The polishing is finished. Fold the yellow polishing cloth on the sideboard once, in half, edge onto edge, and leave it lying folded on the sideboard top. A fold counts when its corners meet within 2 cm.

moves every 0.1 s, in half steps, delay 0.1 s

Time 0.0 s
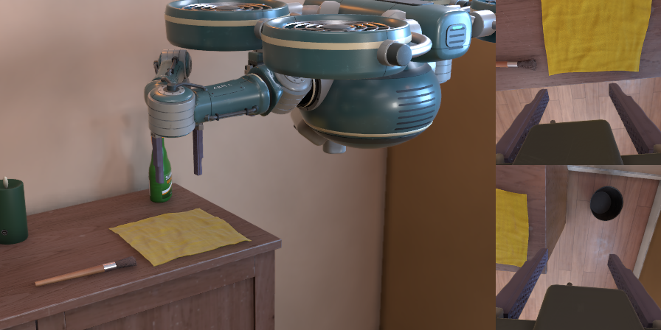C518 R510626728500600500582500557080e562584737 L463642655500600500582500557080e466592600

hold
R500494500 L500494500
R500482500e500482500 L500480500e500482500
R500468500e500466500 L500468500e500466500
R500466500e500464500 L500466500e500460500
R500476500e500474500 L500476500e500472500
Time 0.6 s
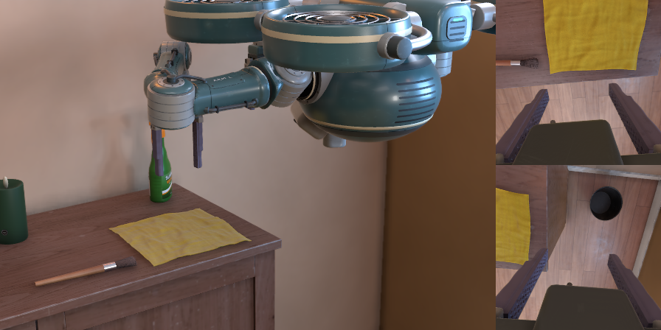C518 R510621728500600500582500557080e562580737 L463637655500600500582500557080e466588600

hold
hold
hold
hold
hold
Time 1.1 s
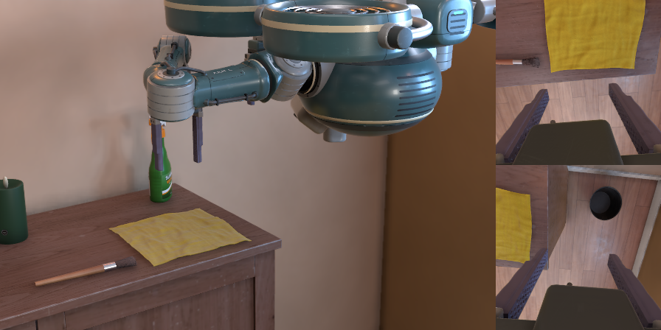C518 R510619728500600500582500557080e562577737 L463635655500600500582500557080e466585600

Re498506500
Re493518496
R500500500500500500460 L500500500500500500460
R500514500501496502460 L500504498500494498460
R495532503502490507460 L499512496499486496460
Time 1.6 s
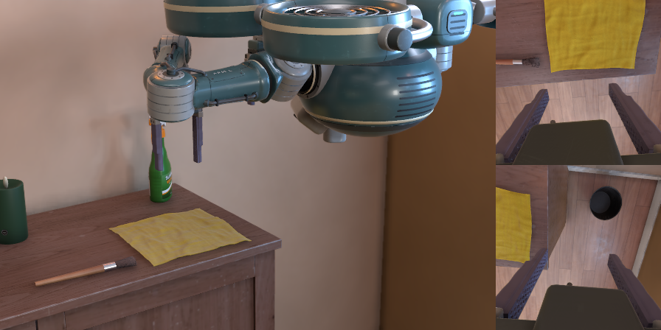C518 R510619728500600500582500557080e561579737 L463635655500600500582500557080e466585600

R493556502503482511500 L500522492500476494500
R489572501503476513460 L498526491500468494460
R486586497504472516460 L499534489499458489460
R482596489505466520463 L497538487499452487465
R479600478506462524500 L498544485499446487500
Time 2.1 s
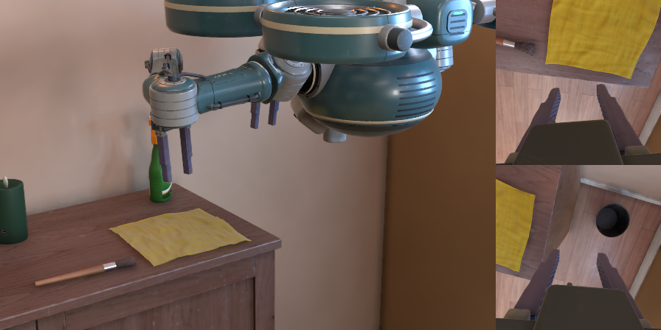C518 R508637728488599503569506573045e566589740 L463641652508600500562495578043e468587598

R476600465508458525500 L496548484499442487500
R471594450510456527500e522566485 L494550484499440485500
R466590436507454529500 L496552484498436483500e522534485
R466580420507454529500 L496552484498436485500e524540487
R463572406510454527500 L495552488499436485500e524534487
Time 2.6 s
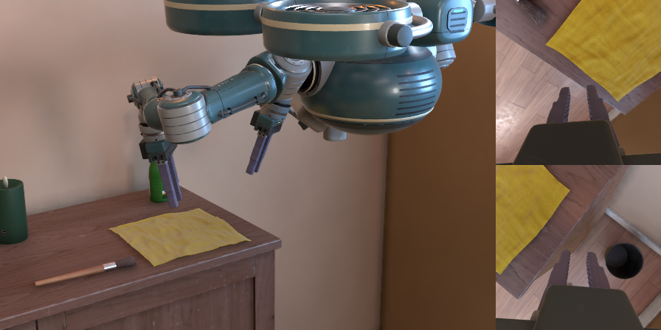C518 R500662716464593500533512594022e573606738 L462655648520598507511491599022e472593594

R461556391508454527500 L493550486499436485500e522522487
R461546383508456527500 L493548486499438485500
R464534380508460525500 L495546486499442485500
R464524378506462524500e473536442 L495542488499448487500
R465514382505466522500e474532438 L494538490499452489500
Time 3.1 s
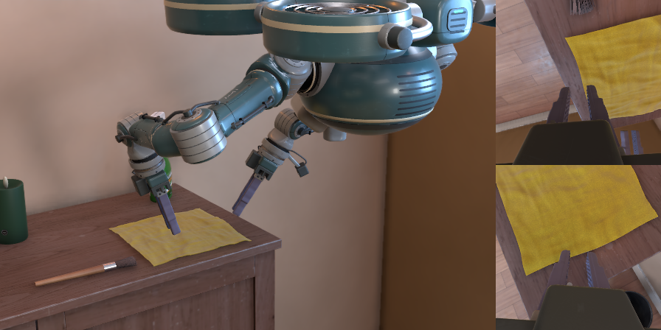C518 R490675686445583489491507599022e569618727 L460668645527594519455494589022e478601591

R469508391506470518500e471522441 L494534490498458491500
R475504409505476514500e473512450 L496526493498466491500
R480500429503482511500 L495520495500476494500
R489498460500490506500 L499512498500486498500
R496500483 L500506500500494500500
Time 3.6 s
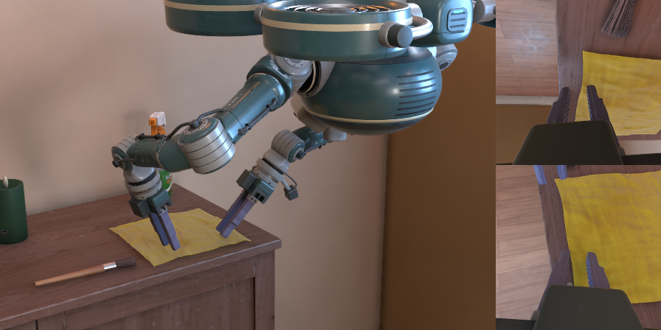C518 R484677662438576479468500595022e562623713 L459675643527593526430500571022e482605590

R499500498500498500500
hold
hold
R501504504500502500500 L508504510500498500500
R500510506500506500500 L518512525500496500500
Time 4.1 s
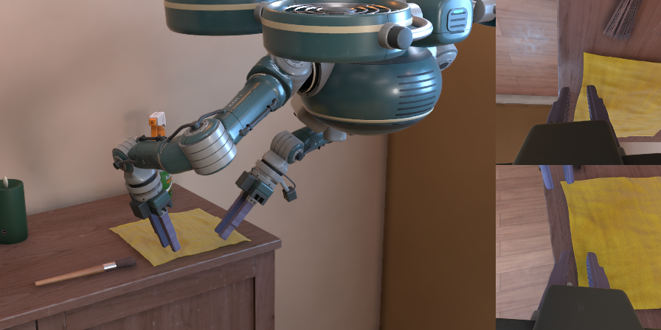C518 R483677661438576478467500594022e561623711 L459675643526593527429500570022e482605590

R500518508500508500500 L524522535500492500500
R498522508500508500500 L522530534500490500500
R497524505500506500500 L516532527500490500500
R497524503500506500500 L510530517500492500500
R498518501 L504522507500494500500
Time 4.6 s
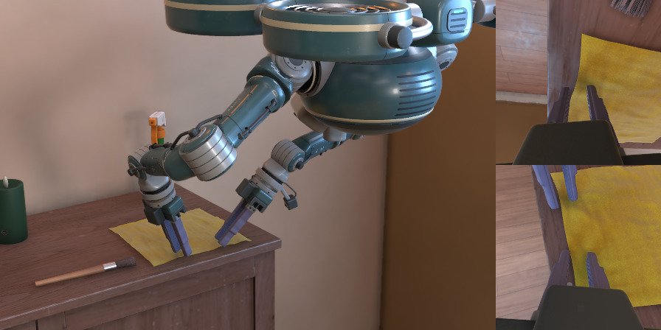C518 R483682663437575482472500596022e562625709 L464682651524593528424500565022e482609592

R500510500500502500500 L501512502
R502508500
L502506499
hold
hold
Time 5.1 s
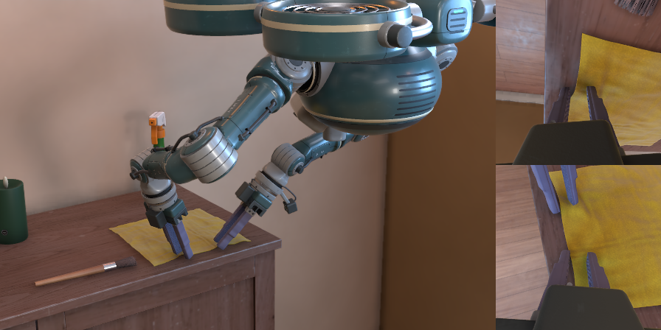C518 R482683663436575483474500597022e562626708 L464683651524593529423500563021e483610592

R502506500500500498478 L502506499500500500479
R504506501 L500504498
hold
hold
hold
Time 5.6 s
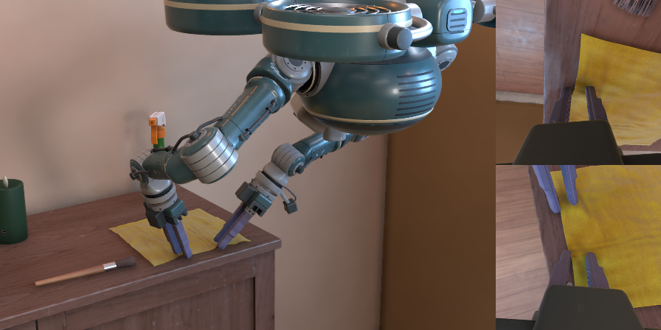C518 R482683663436575483474499597016e562626708 L464683651523593529423499563014e483610592

R504506499499500498500
L505504495
hold
hold
hold
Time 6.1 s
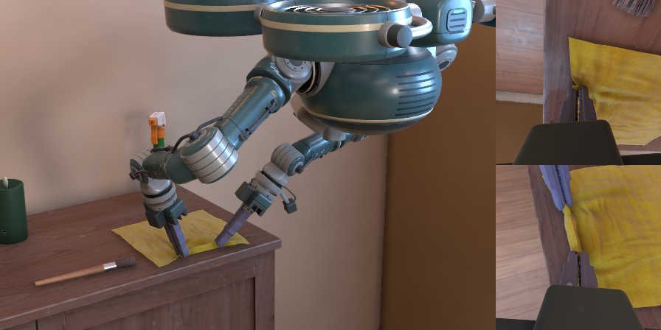C518 R482683663436575483474500597002e562626708 L464683651523593529423499563002e483610592

R501492504496496499500 L502490500498506500500
R498478510494494499500 L499476506498514501500
R489462520493494502500 L489460520497520505500
R480454530495492505500 L480454530496524507500
R473454543497490503500 L475454541496530507500
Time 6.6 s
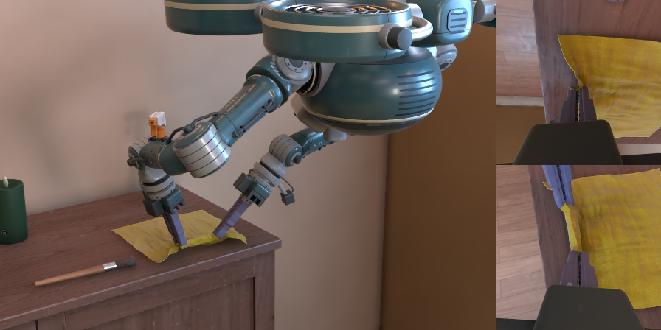C518 R481677666436574478470503595002e562623712 L463678654524594525430499571002e479608593

R467456550495490503500 L471456551496532507500
R467464551497492503500 L467466551496530507500
R469474552499494504500e481448528 L469474552498528508500e474524564
R466482553503496503500e474442520 L468480556498528508500
R460490562507498504500e475450508 L463488565498532510500
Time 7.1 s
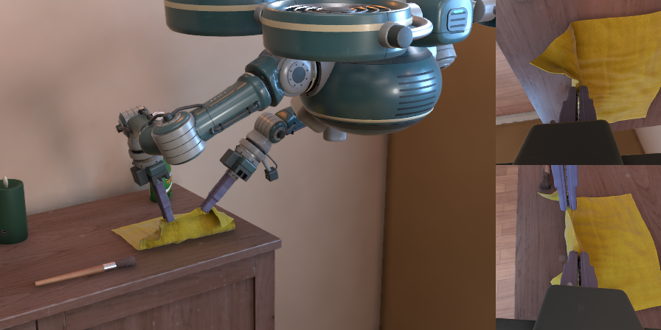C518 R473668679436571472463504593002e558611722 L455668667523596515452498587002e468606607

R456500569513502507500 L457498572496536509500
R458512568516506510500 L459508572496536509500
R462524563517510513500e487506478 L463518567497534512500
R467532551516510512500e489516470 L470530556497530512500
R476538539514510512500e492526467 L475536541498526510500
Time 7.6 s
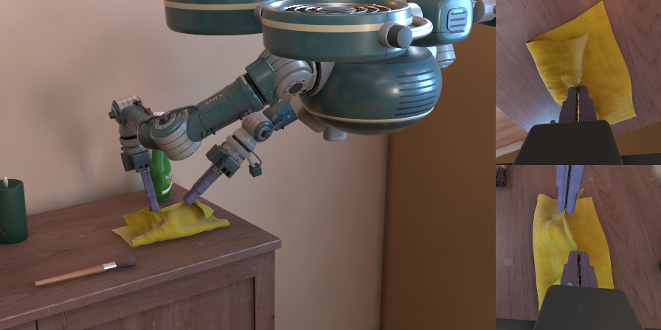C518 R462670696429569483468489594002e553605721 L446670684519598504481500598002e465612633

R486538525510508509500e496528466 L483536527498520508500
R491532512505504505500 L490530514500514506500
R497516505501502502500 L496518507501508502500
hold
L500500500500500500500
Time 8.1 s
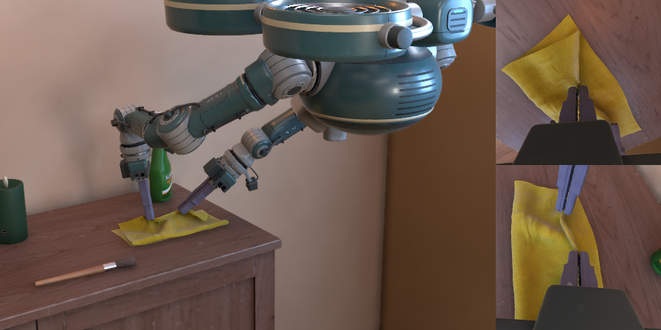C518 R459677701425565490473483595002e552610713 L443677689515599500495500600002e466612644

hold
hold
hold
R500500500500500500528 L500500500500500500528
hold
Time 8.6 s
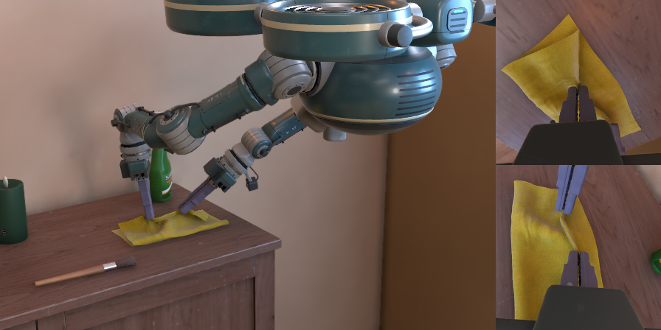C518 R459677701425566490473483595002e552611714 L443677689515599500495500600002e466612644

hold
hold
hold
hold
hold
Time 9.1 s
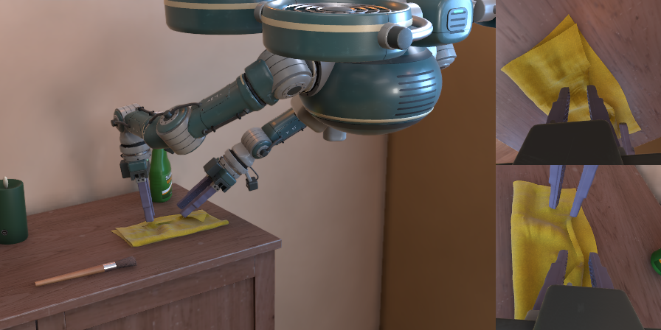C518 R459677701425566490473483595030e552611714 L443677689515599500495500600027e466612644

hold
R508496502501500496500 L498492501
R519486505502500492500 L494476500500500502500
R534472513501500486500 L488460499
R547460518503500480500 L481450495501500504500
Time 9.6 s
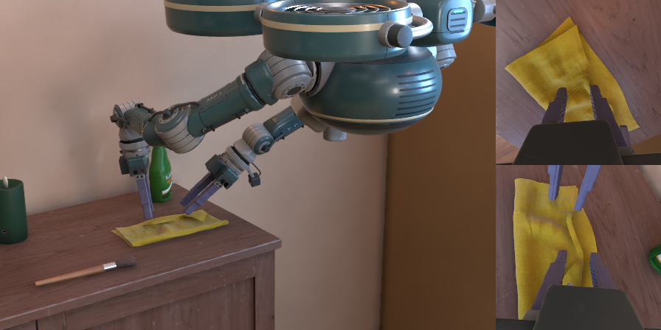C518 R462676701428568491472483594030e553609717 L442674689514599500495500600030e466612644

R553454526504500476500 L471446491501500504500
R555452534502500474500 L463446485499500504500
R552452546503500472500 L453452480499500506500
R545454550502498474500 L448462479
R537460548501498478500 L450472477499500504500
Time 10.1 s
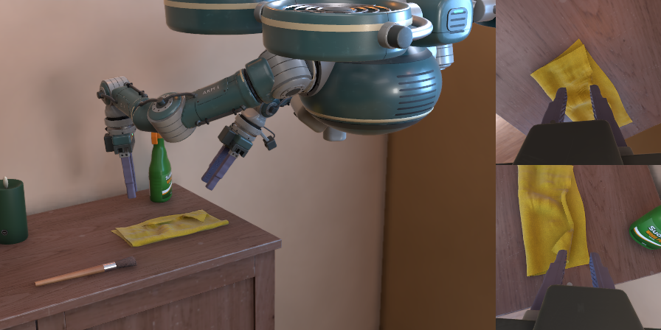C518 R475663711444583494469486594030e557595731 L433661685509600500495500600030e462606642

R528468536500498482500e501444511 L455480481499500504500
R517480525501500488500e486432497 L468490486
Re487456493 L485496492
R500498506
hold
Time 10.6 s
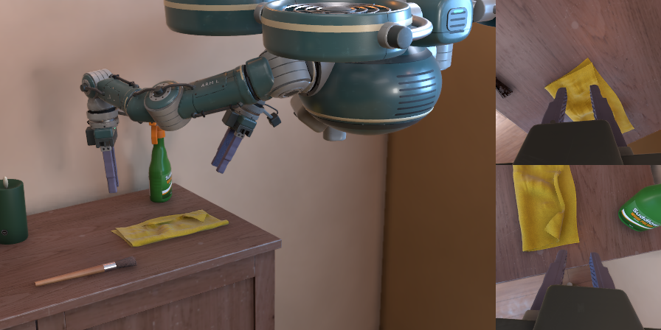C518 R480657718454588494467489594030e557581733 L424657682508600500495500600030e461600644

hold
hold
Re501506502
L500500500500500500470
R510496500e508502510 L509500504500498500500
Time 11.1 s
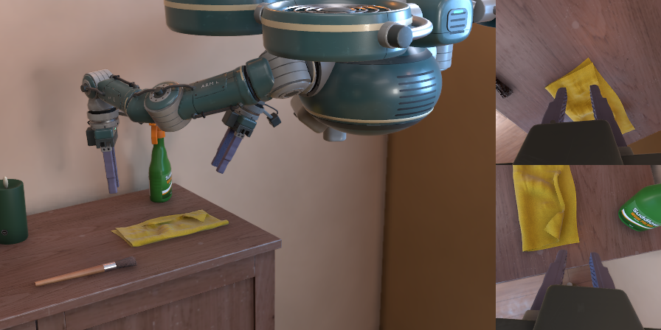C518 R480658718454589494467489594030e557581733 L424657682508600500495501600030e461601644

R522488503e520494519 L525502508500494502500
R538482505 L546508513500492502500
R554476505 L564512516500488502500
R568470507e560480540 L580518520500484502500
R576466509e576494543 L591522525499482504500
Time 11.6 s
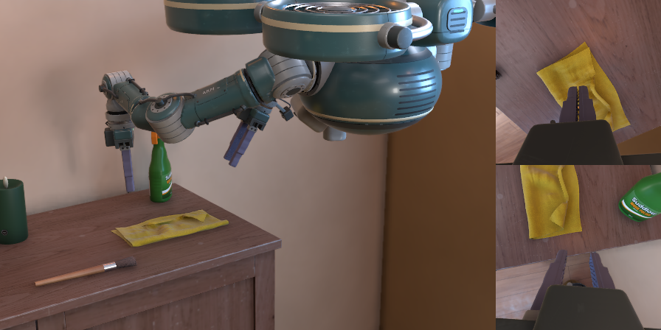C518 R490653719454588494467489594030e564578738 L435659685506600500487501599000e462605640

R578462509e579498538 L599526526501482504500
R580462510e579498530 L602532527501480502500
R577464507e579500524 L602536527500480502500e525538506
R570468507e576496519 L600538527500480502500
R558474506e563498511 L595538525500482502500
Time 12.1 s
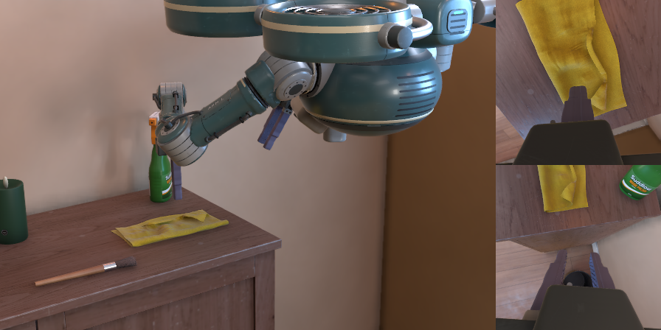C518 R510643721453588494468489594030e585577748 L461667692501600500470500595000e467616637

R544482505e546500505 L583540523500484502500
R526488502 L567534519500486502500
R510494500 L550524514500490502500
L531514508500494500500
L512506503
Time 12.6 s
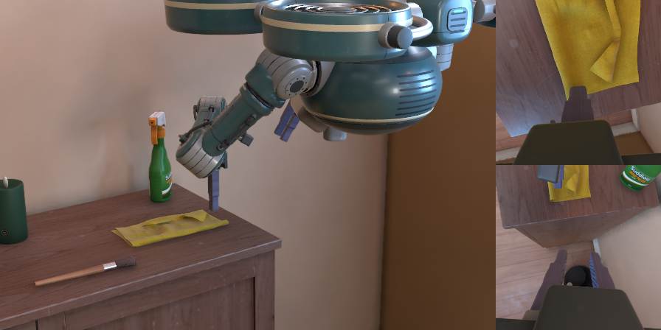C518 R518639722454588494468489594030e595576749 L480675696499600500459500591000e476624642

hold
R500500500
hold
L498508501
L493522504
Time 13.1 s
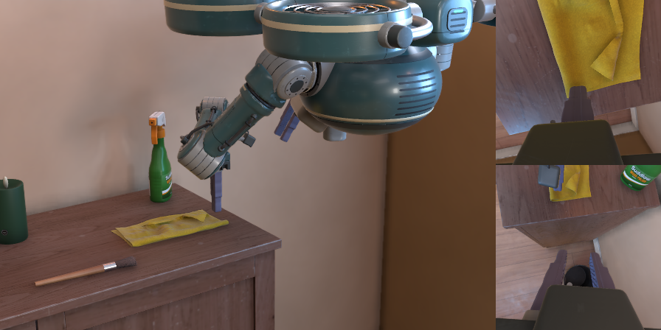C518 R518639722454589494467489594030e595576749 L480676697500600500458500591000e476625642

L490530508
L487530511
L485522517
L486514523
L486506525
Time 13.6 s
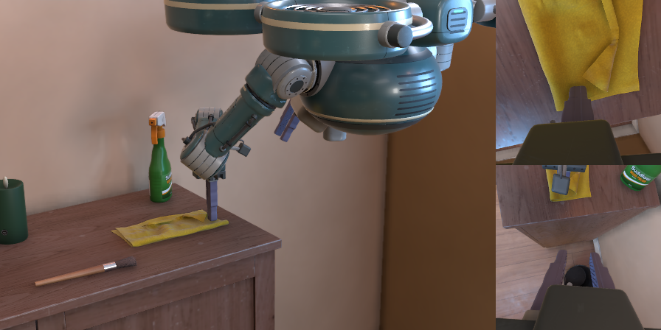C518 R518639722454589494467489594030e595576749 L477683700500600500458500591000e478625644

L487500526
L487496526
L487494528
L485494529
L485498527
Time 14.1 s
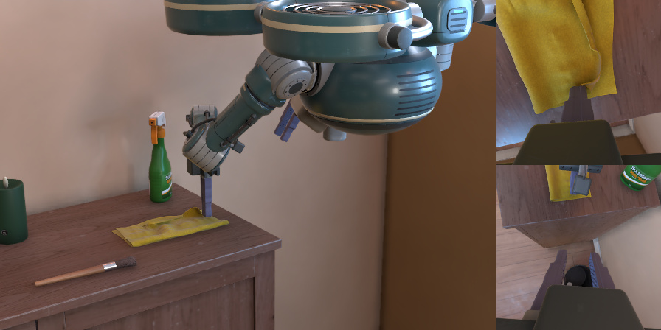C518 R518639722454589494467489594030e595576749 L474682707500600500458500591000e478624651

L487502528
L487504528
L487504528
L486502525
L488494524
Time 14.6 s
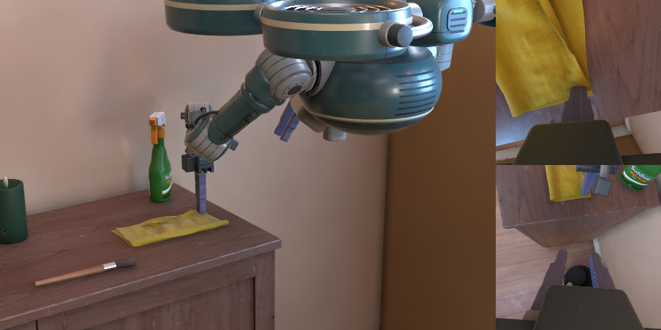C518 R518639722454589494467489594030e595576749 L470683714500600500458500591000e480621658

L489484520
L489470512
L487454503
L483444494
L482444489
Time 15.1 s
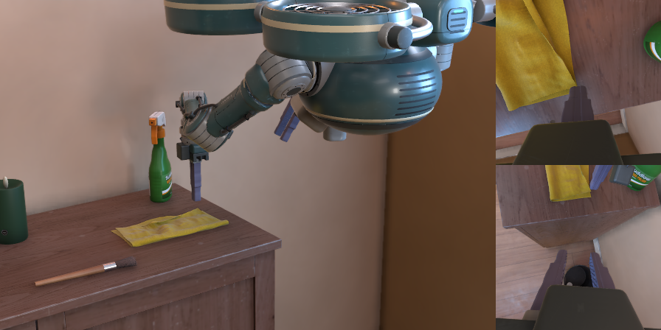C518 R518639722454589494467489594030e595576749 L467675717500600500458500591000e479617663

L488458491
L495482497
hold
hold
R500500500500500500540 L499484489500502500540
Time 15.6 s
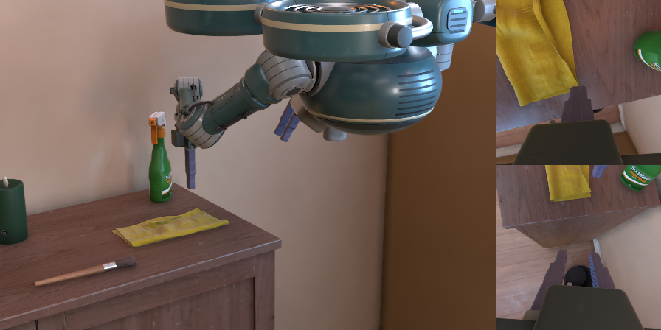C518 R518639722454589494467489594030e595576749 L465668716500600500458500591000e476615661

R500500500500500500540 L497466479500502500540
R500500500500500500540 L494450466500500500540e470488470
R500500500500500500540 L495440455500500498540e461476459
R498500500500500500540 L491436444499500498540e453464449
R500500500500500500540 L491438438498500500540e452456443
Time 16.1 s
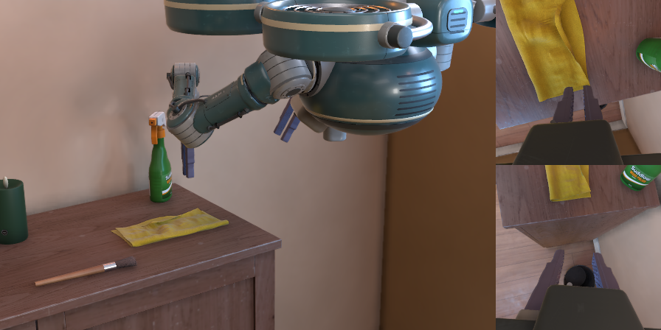C518 R518639722454588494467489594041e595576749 L464657708500600501459499591017e470612655

R500500500500500500534 L490448434498500500540e458456438
L492456434499500498540e466456436
L493470445499500498540e475462442
L494482457499500498532e484470457
L498490477e492484475
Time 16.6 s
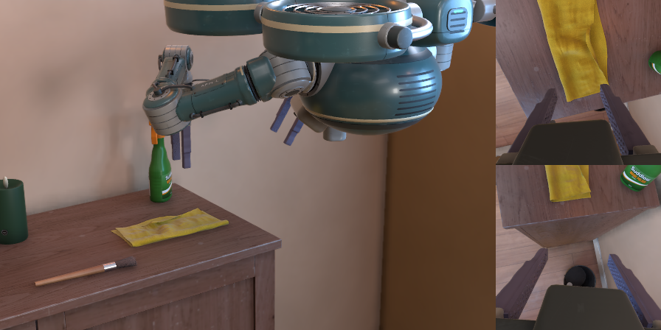C518 R518639722454588494467489594080e595576749 L461645692500600500459500591062e460602640

L500496494500500500500
hold
hold
hold
hold
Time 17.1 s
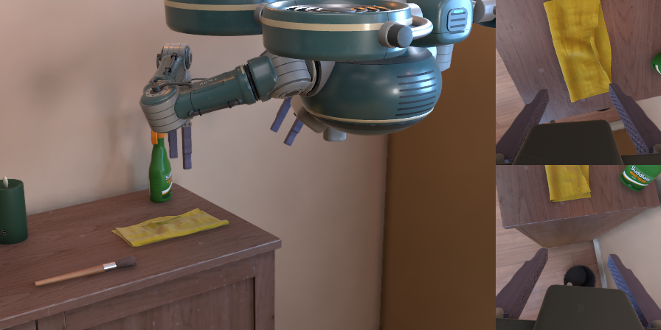C518 R518639722454588494467489594080e595576749 L461644690500600500459500591080e459599636

hold
hold
hold
hold
hold
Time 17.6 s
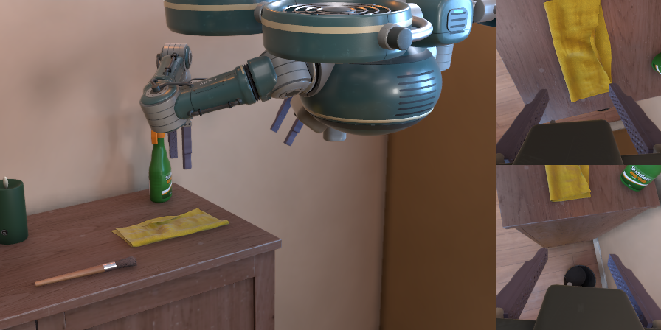C518 R518639722454588494467489594080e595576749 L461645690500600500459500591080e459599636

hold
hold
hold
hold
hold
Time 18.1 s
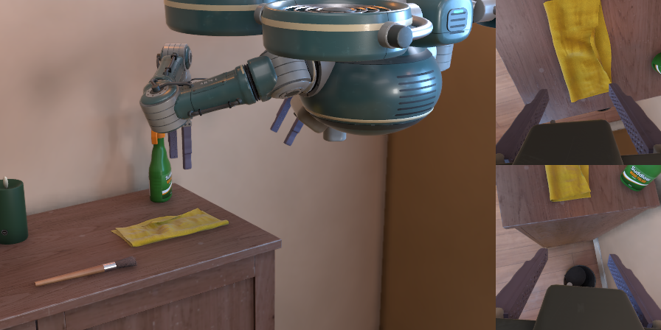C518 R518639722454588494467489594080e595576749 L461645690500600500459500591080e459599637

done
